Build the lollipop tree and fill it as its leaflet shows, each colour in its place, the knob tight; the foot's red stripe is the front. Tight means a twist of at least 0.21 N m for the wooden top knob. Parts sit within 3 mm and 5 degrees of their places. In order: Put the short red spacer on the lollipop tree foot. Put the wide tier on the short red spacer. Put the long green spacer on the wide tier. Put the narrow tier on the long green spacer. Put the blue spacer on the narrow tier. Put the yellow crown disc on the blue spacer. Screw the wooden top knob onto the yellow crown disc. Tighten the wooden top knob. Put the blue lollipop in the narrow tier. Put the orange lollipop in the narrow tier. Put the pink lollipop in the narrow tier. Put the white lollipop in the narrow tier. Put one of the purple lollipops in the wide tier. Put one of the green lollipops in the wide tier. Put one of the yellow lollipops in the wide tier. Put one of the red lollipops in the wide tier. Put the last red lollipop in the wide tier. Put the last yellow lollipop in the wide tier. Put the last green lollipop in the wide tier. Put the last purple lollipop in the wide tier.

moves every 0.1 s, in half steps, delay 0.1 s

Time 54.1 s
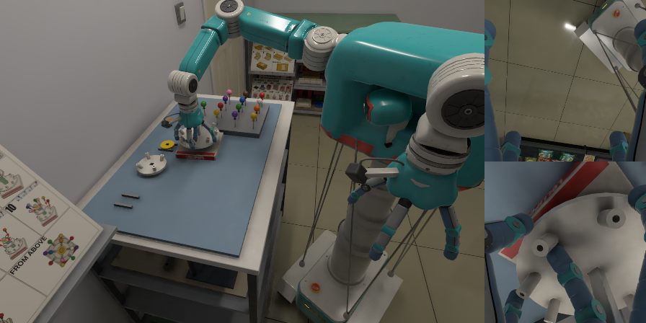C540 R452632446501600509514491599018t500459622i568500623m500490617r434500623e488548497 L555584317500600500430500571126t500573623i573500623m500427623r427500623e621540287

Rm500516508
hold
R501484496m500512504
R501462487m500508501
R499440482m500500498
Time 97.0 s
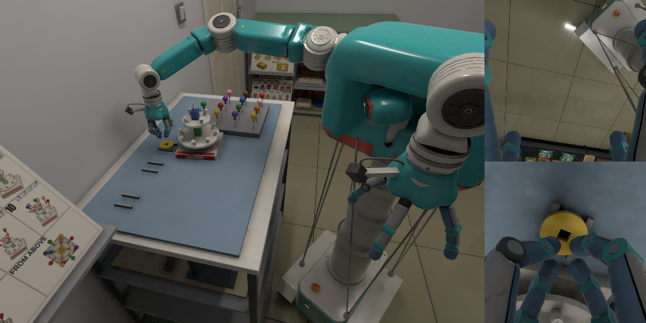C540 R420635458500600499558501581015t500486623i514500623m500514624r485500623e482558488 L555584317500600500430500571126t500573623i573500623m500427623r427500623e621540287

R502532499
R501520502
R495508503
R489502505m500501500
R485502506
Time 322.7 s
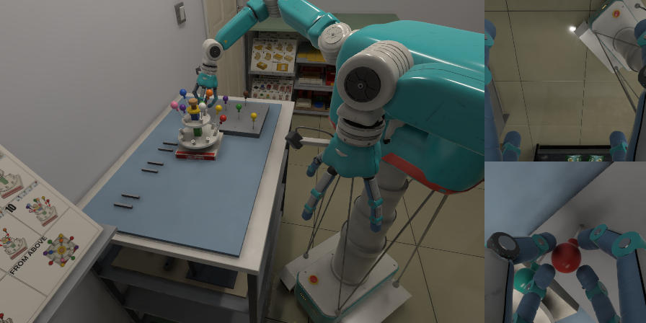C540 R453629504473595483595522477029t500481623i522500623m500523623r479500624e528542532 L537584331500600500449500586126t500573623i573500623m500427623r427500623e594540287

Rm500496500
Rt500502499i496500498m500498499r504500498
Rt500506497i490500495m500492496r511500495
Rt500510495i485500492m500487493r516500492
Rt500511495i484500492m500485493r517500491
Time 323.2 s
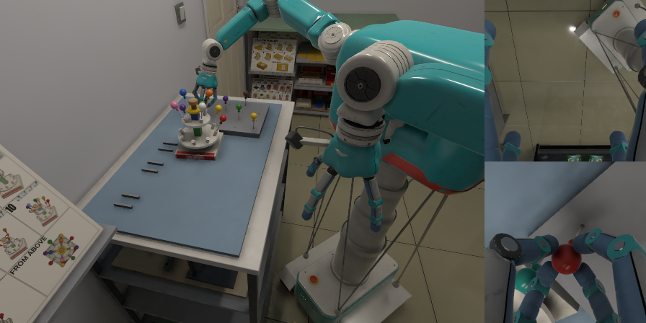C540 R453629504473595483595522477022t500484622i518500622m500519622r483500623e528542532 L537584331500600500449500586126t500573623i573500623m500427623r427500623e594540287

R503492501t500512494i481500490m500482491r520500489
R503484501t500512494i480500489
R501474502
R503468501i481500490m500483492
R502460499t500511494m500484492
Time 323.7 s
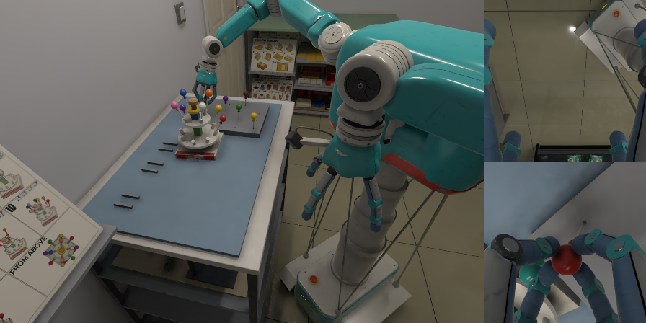C540 R453625504473595483595522477020t500485622i517500622m500518621r484500622e529541532 L537584331500600500449500586126t500573623i573500623m500427623r427500623e594540287

R502450499t500511495i482500491r518500490
R500444500
R500446500
R497446495498502496500t500510495i484500492m500486493r517500491
R492442486499504494500t500509496i485500493m500487495r515500493
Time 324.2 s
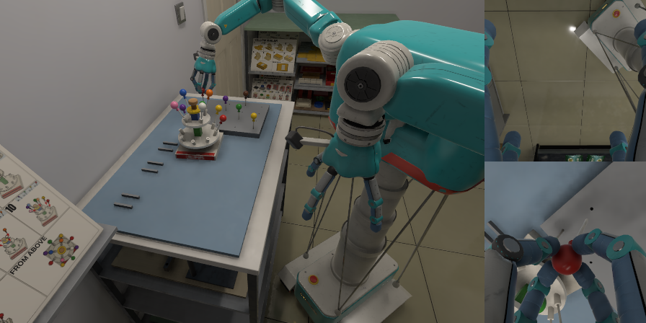C540 R453612504474595483595522476020t500485622i517500622m500518622r484500622e533537533 L537584331500600500449500586126t500573623i573500623m500427623r427500623e594540287

R488428477500504491500t500508496i487500494m500489495r514500493
R483410473499506489500t500507496r513500493
R482400471499508489500t500506497i489500495m500491496r512500494
R480400468499506489500r511500495
R475404463500506488500r512500495
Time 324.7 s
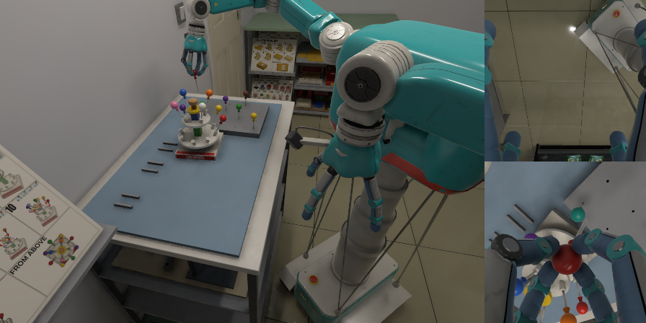C540 R449590497481597483595513471021t500484622i517500622m500518622r484500623e529538531 L537584331500600500449500586126t500573623i573500623m500427623r427500623e594540287

R471410455500508487500t500507497i488500494m500490496r513500494e432512451
R460426440500508487500e424510432
R454442427500508487500
R449472419500508487500t500506497i489500495m500491496r512500494
R448500417500508488500
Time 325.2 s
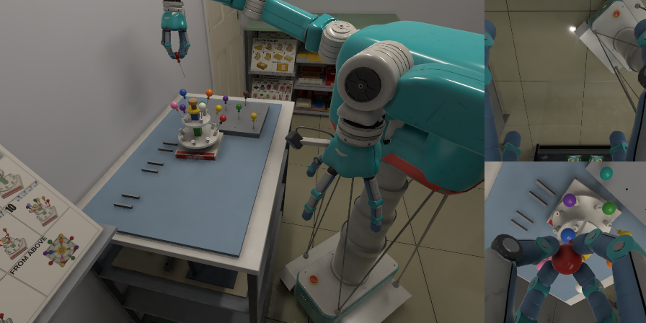C540 R439571481493598483593501464021t500484622i517500622m500518622r484500623e510542515 L537584331500600500449500586126t500573623i573500623m500427623r427500623e594540287

R453532423500508487500i490501496m500492497r511501495
R460558435498510488500
R470580457498510488500
R481592474499508489500t500505497
R488594482499506489500
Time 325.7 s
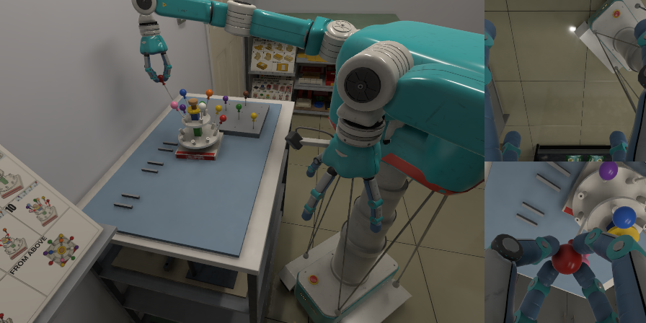C540 R428586464504598482589488457021t500484622i518500623m500518622r484500623e495547490 L537584331500600500449500586126t500573623i573500623m500427623r427500623e594540287

R492590486500506491500
R497574490499506494500t500507497i487501494m501490495r513501494
R502554495500504496500t500509496i485501492m501488494r515501492
R508540498i485501492m501487494r516501492
R512530498
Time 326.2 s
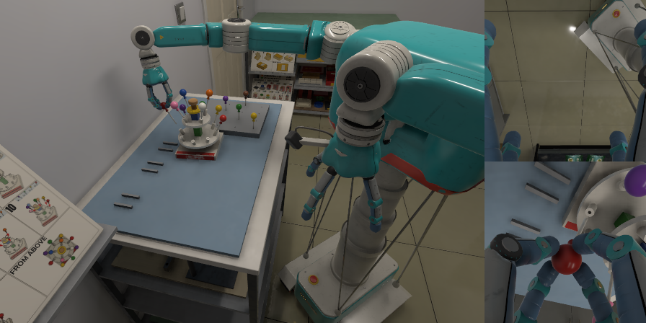C540 R426607460511598481586482453020t500484622i517500622m500518622r484500623e492558483 L537584331500600500449500586126t500573623i573500623m500427623r427500623e594540287

R509514500m501488494r515501492
Ri486501493m501488494r515501492
hold
hold
R501496502
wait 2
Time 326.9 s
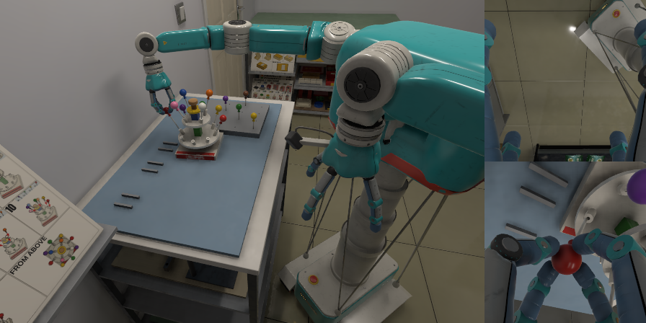C540 R427611460510598481586482453020t500484622i517500622m500518622r484500623e493560487 L537584331500600500449500586126t500573623i573500623m500427623r427500623e594540287

hold
hold
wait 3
R501498502498500496500
R501500502498500492500
hold
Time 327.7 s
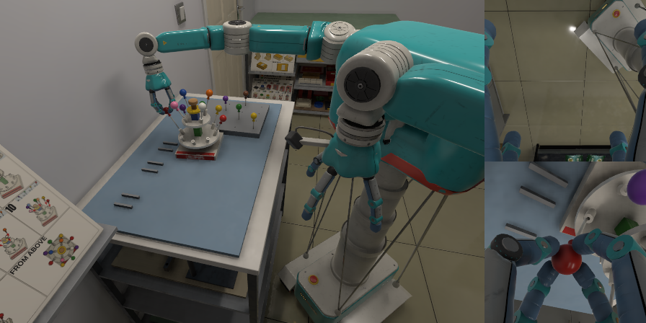C540 R427611460511597481586481453020t500484622i517500622m500518622r484500623e492561486 L537584331500600500449500586126t500573623i573500623m500427623r427500623e594540287

R503500501
R506506503
R510514501
R512520500
R512520498
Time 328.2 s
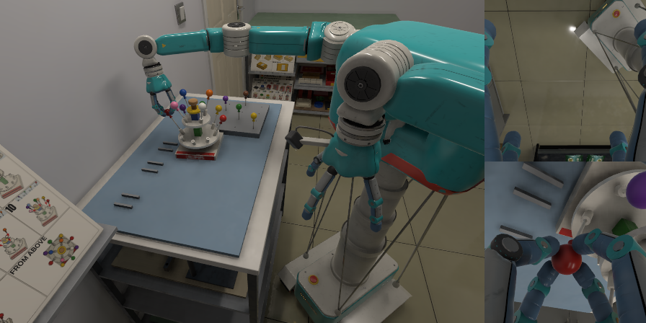C540 R428613460514597481586478453020t500484622i517500622m500518622r484500623e492562485 L537584331500600500449500586126t500573623i573500623m500427623r427500623e594540287

R509510500i486501493m501488495r515501492
hold
hold
hold
Rt500504498i493500497m501494498r508500497
Rt500501500i499500500m500499500r501500500
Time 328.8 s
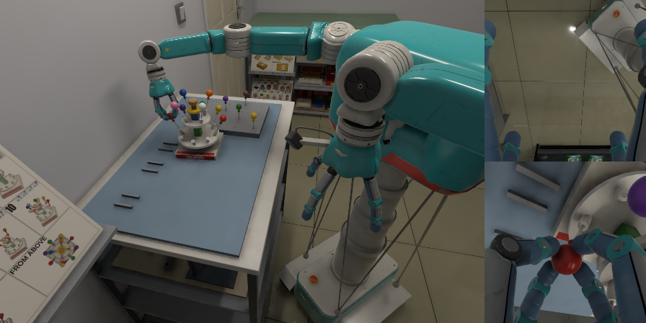C540 R430616460514597480586478453021t500484622i518500623m500518622r483500623e493563488 L537584331500600500449500586126t500573623i573500623m500427623r427500623e594540287

Rt500498500i501500500m500501500r499500500
Rt500497500i503500500m500503500r497500500
Rt500496500i504500500m500504500r497500500
Rt500492500i508500500m500508500r490500500
Rt500491500i509500500m500508500r490500500
Rt500493501m500506501
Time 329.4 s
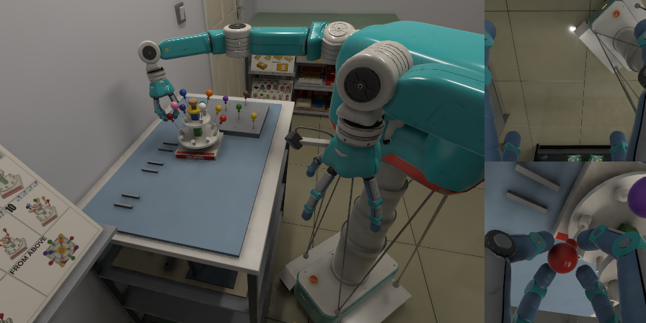C540 R430616460514597481586478453034t500477622i524500623m500524622r477500623e493563488 L537584331500600500449500586126t500573623i573500623m500427623r427500623e594540287

Rt500496501m500504501
Rr498500500
Rt500499500
Rt500499500
R500484504
R498464508
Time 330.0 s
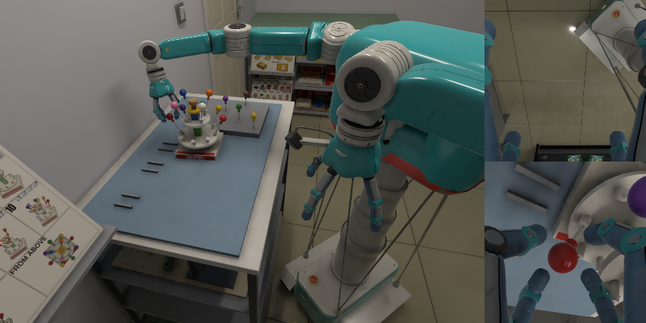C540 R430616460514597480586478453045t500471623i529500623m500529623r471500623e493563488 L537584331500600500449500586126t500573623i573500623m500427623r427500623e594540287

R500440509500498500500
R507420508504492498500
R515406506508486498500
R523400504508484498500
R530398504510482497500
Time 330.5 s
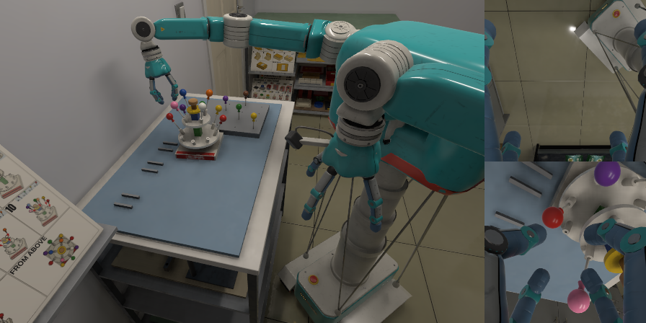C540 R431597462516598485589479459045t500471623i529500623m500529623r471500623e493555486 L537584331500600500449500586126t500573623i573500623m500427623r427500623e594540287

R537400505511480496500
R549410507511478496500
R569426510511476494500e524454548
R586448515511476494500e536454569
R598472517511478494500e543468579
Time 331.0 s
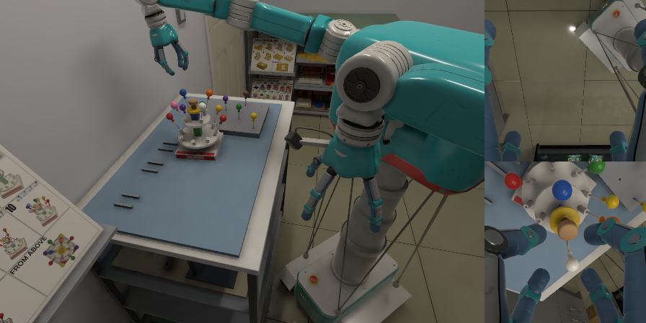C540 R445574464521598499595479475045t500471623i529500623m500529623r471500623e497542492 L537584331500600500449500586126t500573623i573500623m500427623r427500623e594540287

R604490516511480494500e547478577
R604500516509482495500e545484569
R602512515509480495500
R599530514511478494500
R588550511511478494500
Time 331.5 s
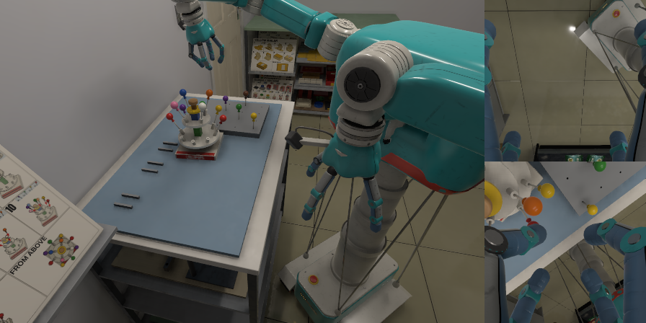C540 R473574468523596514597478493045t500471623i529500623m500529623r471500623e509536511 L537584331500600500449500586126t500573623i573500623m500427623r427500623e594540287

R573568508511480494500
R558580507511480494500
R549588507509480495500
R545592507507482496500
R544592506509482495500
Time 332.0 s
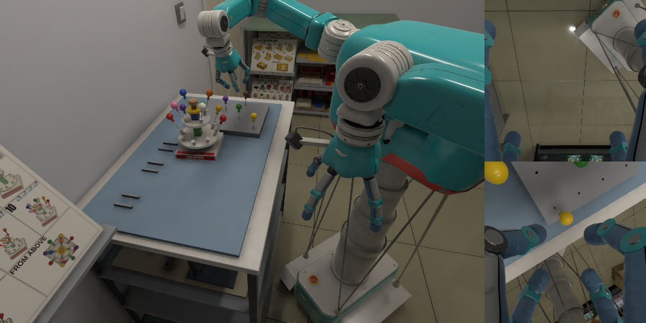C540 R491596471523593528596473509045t500471623i529500623m500529623r471500623e514539519 L537584331500600500449500586126t500573623i573500623m500427623r427500623e594540287

R543592504509482495500
R541590505509482495500
R537582509508484498500e484520488
R530568513504488500500e490518494
R521554514502494499500e495522503
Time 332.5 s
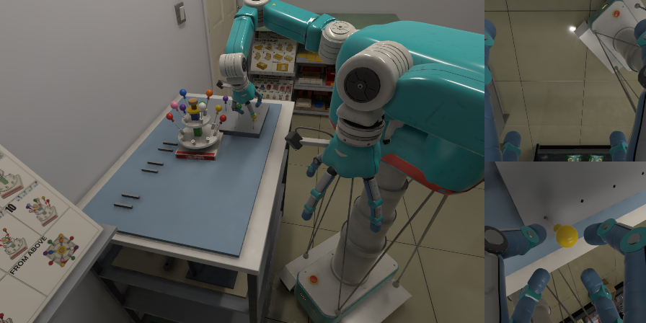C540 R501621473521590539592469522045t500471623i529500623m500529623r471500623e510546517 L537584331500600500449500586126t500573623i573500623m500427623r427500623e594540287

R513542516
R508526514
R504508507
hold
hold
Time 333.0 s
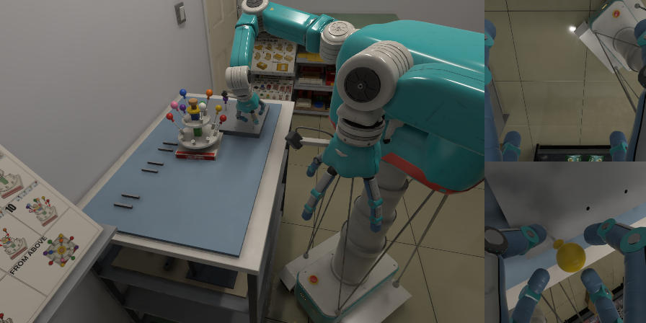C540 R504629476521589540592468523045t500471623i529500623m500529623r471500623e510550518 L537584331500600500449500586126t500573623i573500623m500427623r427500623e594540287

hold
hold
hold
hold
hold
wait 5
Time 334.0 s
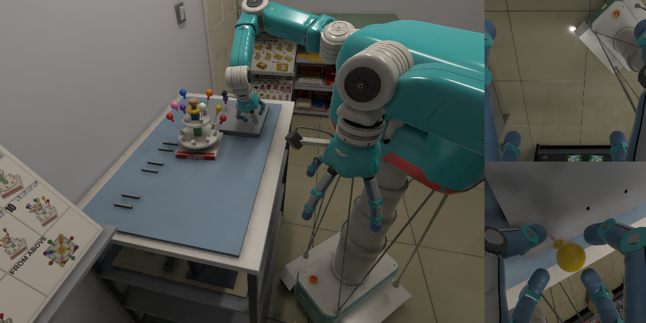C540 R504629476521589540592468523045t500471623i529500623m500529623r471500623e510550518 L537584331500600500449500586126t500573623i573500623m500427623r427500623e594540287

hold
hold
hold
hold
hold
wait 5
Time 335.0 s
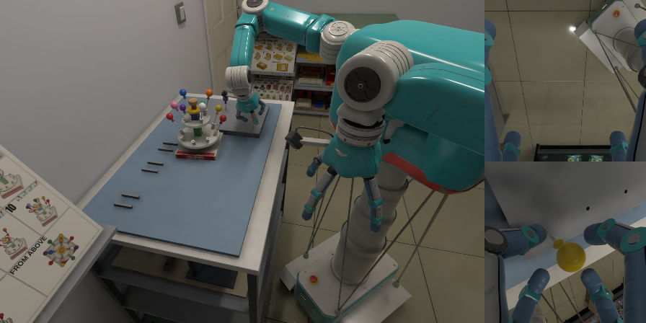C540 R504629476521589540592468523045t500471623i529500623m500529623r471500623e510550518 L537584331500600500449500586126t500573623i573500623m500427623r427500623e594540287

hold
hold
hold
hold
hold
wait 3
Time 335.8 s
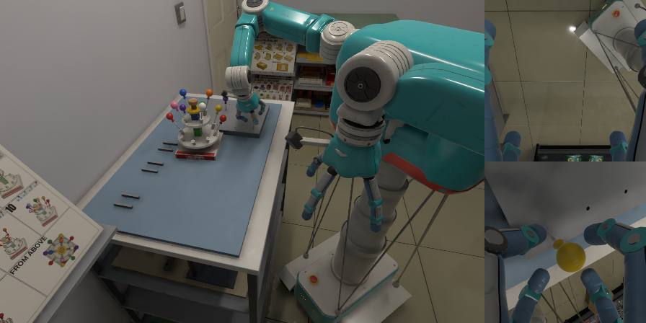C540 R504629476521589540592468523045t500471623i529500623m500529623r471500623e510550518 L537584331500600500449500586126t500573623i573500623m500427623r427500623e594540287

hold
hold
hold
R504496503t500502500i499500500m500498500r502500500
R505494504t500510500i491500500m500490500r510500500
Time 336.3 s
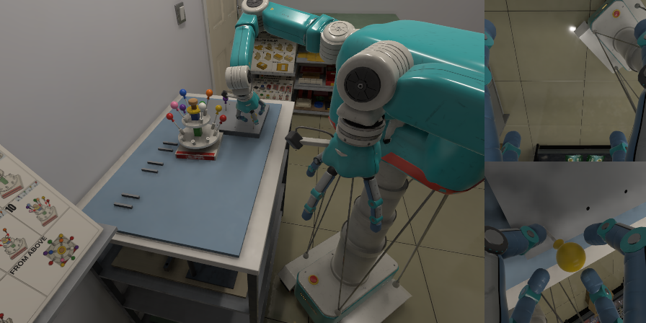C540 R504629476521589540592468523045t500471623i529500623m500529623r471500623e510550518 L537584331500600500449500586126t500573623i573500623m500427623r427500623e594540287

R504494503t500511500i489500500m500489500r511500500
R503494501t500504499i496500499m500494498r505500498
Rt500514493i481500491m500479490r520500490
Rt500503499i497500499m500496499r503500499
Rt500513494i483500492m500483492r517500492
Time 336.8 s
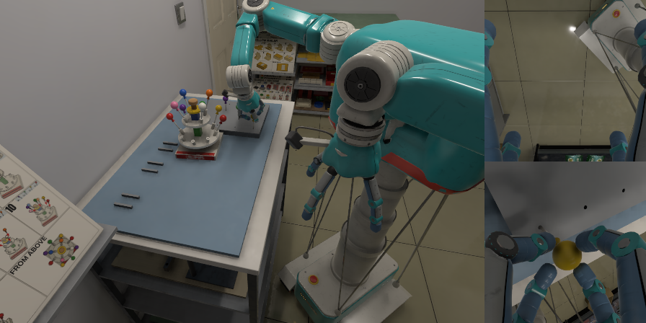C540 R504628476521589540592468523022t500482622i519500621m500517621r483500621e510549518 L537584331500600500449500586126t500573623i573500623m500427623r427500623e594540287

Rt500523486i470500480m500470479r529500480
Rt500528480i464500470m500464468r535500470
Rt500525482i466500473m500466472r532500474
R501492502t500523484i468500476m500468475r530500477
R503486501t500522485i470500478m500470477r528500479
R503476501t500521486i471500479m500470478r528500480
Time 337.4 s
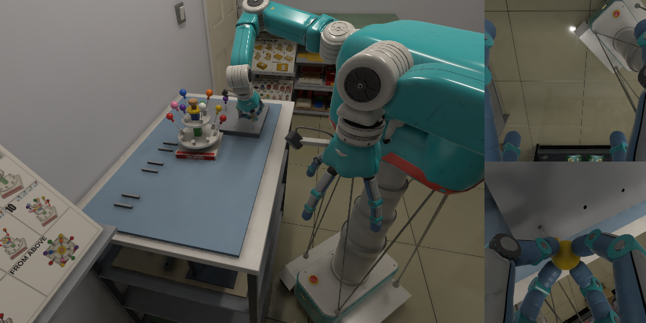C540 R504628476521589540592468523017t500484621i516500621m500515621r486500620e510549518 L537584331500600500449500586126t500573623i573500623m500427623r427500623e594540287

R503468501i471500480m500471479r527500481
R502460504t500521487
R502452504
R504446503i472500480
R503446501500498500500t500520487i472500481m500472480r526500482
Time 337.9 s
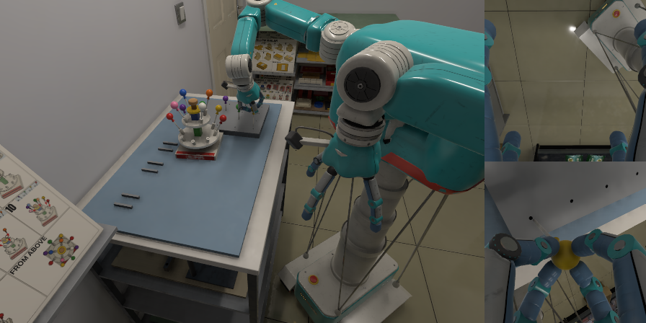C540 R504619476521589540592468523017t500484621i516500621m500515621r486500620e513546520 L537584331500600500449500586126t500573623i573500623m500427623r427500623e594540287

R493448495501494497500
R482446487500488496500
R471434480501480493500
R463420474501474490500
R461412471500472488500
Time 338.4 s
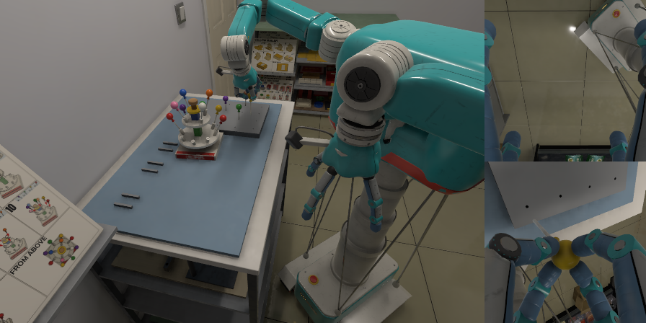C540 R501604474520589542588466532017t500484621i516500621m500515621r486500620e513542519 L537584331500600500449500586126t500573623i573500623m500427623r427500623e594540287

R460410469500472488500e478472460
R461418471501472490500t500520488i473500482m501473481r525500483e486448453
R465428474502474492500e495434453
R460432472502476492500e497434449
R446436463501472490500e492440436
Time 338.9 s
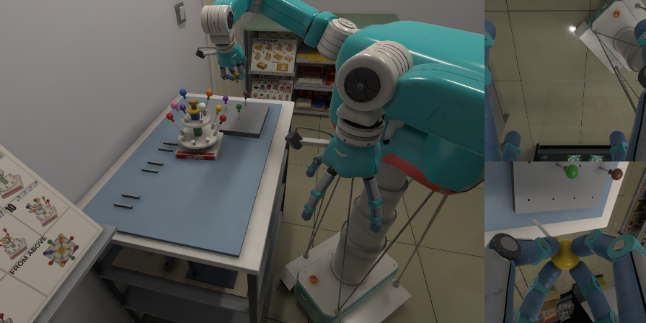C540 R490582466517586548573457553017t500484621i516500621m500515621r486500620e508532508 L537584331500600500449500586126t500573623i573500623m500427623r427500623e594540287

R434446454500468488500e489446422
R426462444500468488500e487452409
R421476443500468488500e487464400
R418488442500468491500t500519488i474500483m501474482r524500484e485482397
R418496442500468491500e479506400
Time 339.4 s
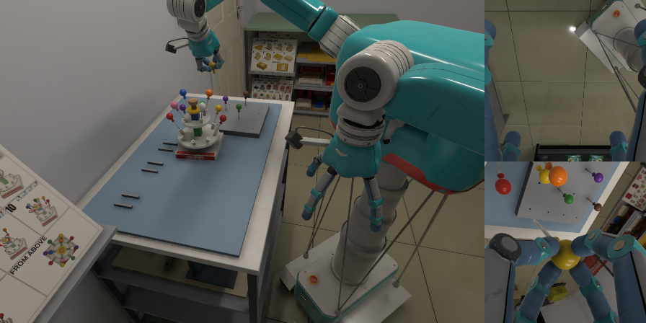C540 R471570453512584553550449570017t500484621i516500621m500514621r486500620e505518485 L537584331500600500449500586126t500573623i573500623m500427623r427500623e594540287

R418504442501468490500
R423518446500468488500
R432536451500468488500
R443554458500466488500
R452574467500466488500
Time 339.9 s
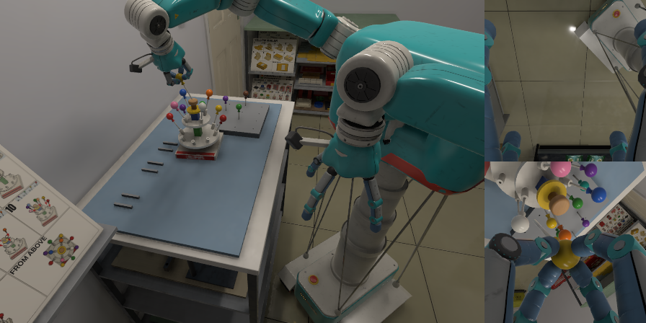C540 R449574438505583556522445580017t500484621i516500621m500514621r486500620e499526458 L537584331500600500449500586126t500573623i573500623m500427623r427500623e594540287

R462586477500468488500
R471590484500468488500
R475584496500472491500m501474481
R473576513499480494500m501474481
R470560528500488496500m501474482
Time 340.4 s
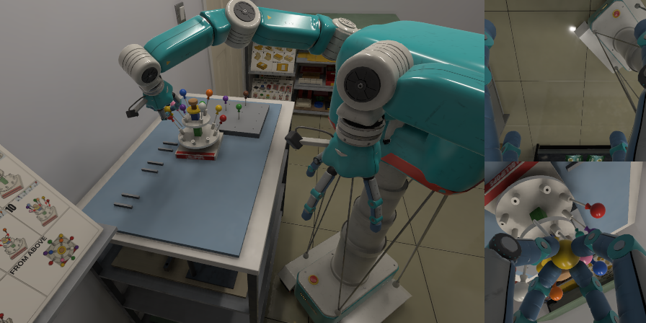C540 R438597432498582556491444582017t500484621i516500621m500514621r486500620e495543447 L537584331500600500449500586126t500573623i573500623m500427623r427500623e594540287

R473540538m501474482
R485526535m501474482
R500524525499498503500m501474482
R508520514m501474482
R505508504m501474482
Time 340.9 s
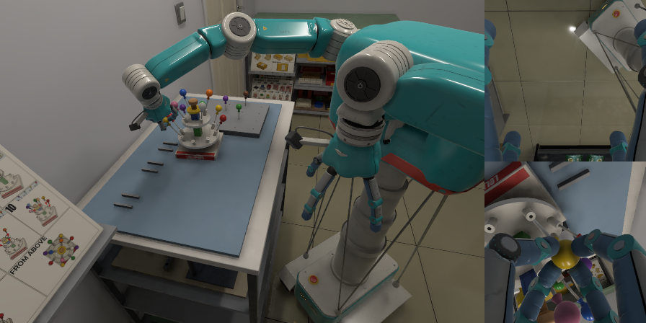C540 R432609440496583556485444581017t500484621i516500621m500514621r486500620e493550451 L537584331500600500449500586126t500573623i573500623m500427623r427500623e594540287

R503500501m501474482
Rm501474482
Rm501474482
Rm502474482
Rm502474482
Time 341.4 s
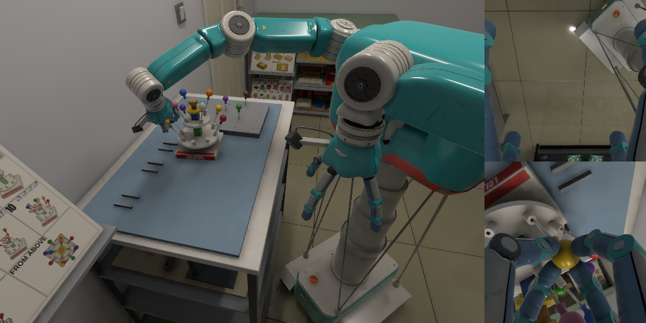C540 R433611440495583556485444581017t500484621i516500621m500514621r486500620e493550452 L537584331500600500449500586126t500573623i573500623m500427623r427500623e594540287

Rm502474481
Rm502474481
Rm502474482
Rm502474481
Rm502474481
